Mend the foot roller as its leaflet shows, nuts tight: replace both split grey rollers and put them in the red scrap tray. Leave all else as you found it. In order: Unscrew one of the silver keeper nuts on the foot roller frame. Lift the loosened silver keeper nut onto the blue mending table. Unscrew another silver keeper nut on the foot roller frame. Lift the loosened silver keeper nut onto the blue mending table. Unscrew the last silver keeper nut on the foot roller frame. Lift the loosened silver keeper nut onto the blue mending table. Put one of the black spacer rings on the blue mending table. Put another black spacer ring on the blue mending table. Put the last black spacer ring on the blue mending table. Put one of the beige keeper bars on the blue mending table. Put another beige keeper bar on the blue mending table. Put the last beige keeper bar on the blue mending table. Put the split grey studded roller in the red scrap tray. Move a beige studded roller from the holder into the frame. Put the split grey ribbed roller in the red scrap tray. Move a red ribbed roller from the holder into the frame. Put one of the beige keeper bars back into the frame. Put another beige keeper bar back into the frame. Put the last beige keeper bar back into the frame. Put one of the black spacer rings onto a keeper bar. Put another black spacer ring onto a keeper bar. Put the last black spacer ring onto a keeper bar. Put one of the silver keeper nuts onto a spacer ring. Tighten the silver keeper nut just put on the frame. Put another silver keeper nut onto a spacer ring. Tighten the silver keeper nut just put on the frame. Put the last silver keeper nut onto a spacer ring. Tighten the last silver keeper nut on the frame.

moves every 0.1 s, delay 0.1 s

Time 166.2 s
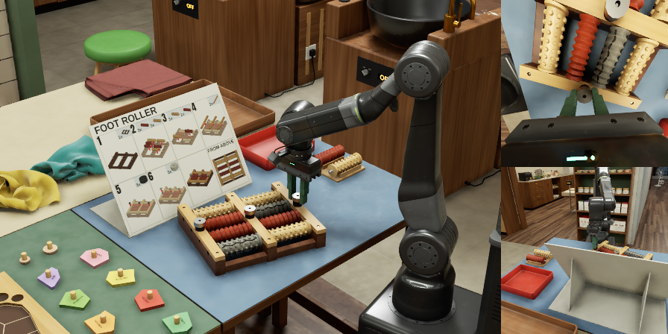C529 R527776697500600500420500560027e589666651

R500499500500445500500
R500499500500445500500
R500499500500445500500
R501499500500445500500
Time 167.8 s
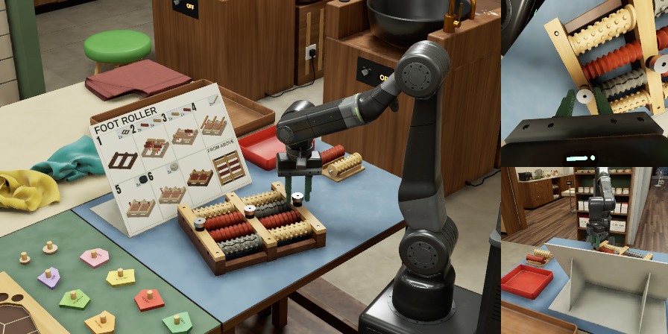C529 R527775697500600500401500510037e589666651

R500500499500551500500
R500500499500551500500
R501500500500551500500
R501500500500551500500
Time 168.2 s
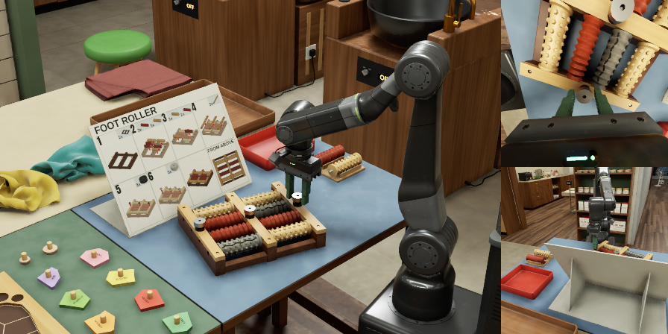C529 R527776697500600500437500578037e589666651

R500499500500551500500
R500499500500551500500
R501500500499551500500
R501500500499551500500
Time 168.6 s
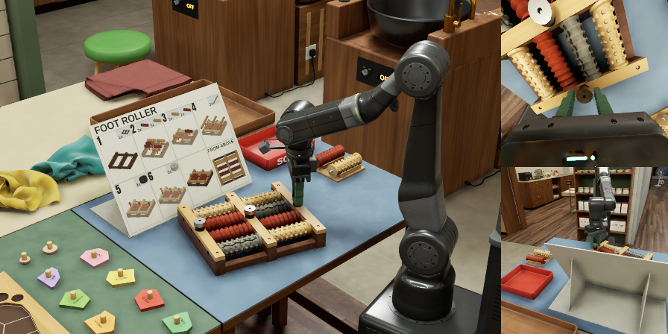C529 R527776697500600500510500599037e589666651

R500500500500547500480
R500500500500529500500
hold
hold
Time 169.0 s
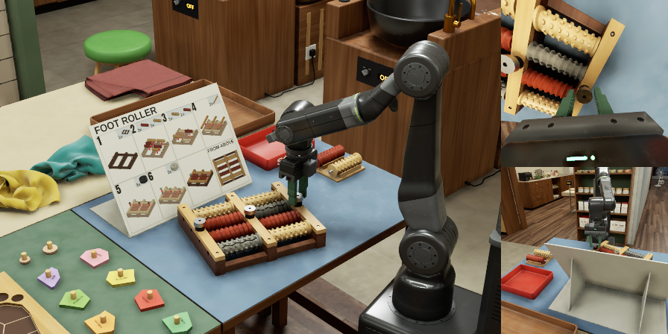C529 R527776697500600500561500579037e589666651

hold
hold
R501499500501496500500
R501499500501476500500
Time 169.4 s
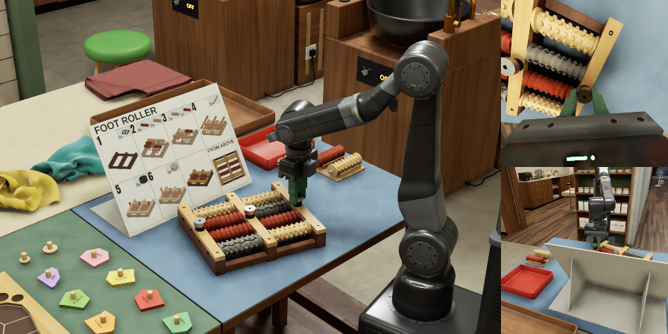C529 R527776697500600500560500580027e589666651

R501499500500455500500
R501499500500445500500
R501499500500443500500
R501499500500443500500
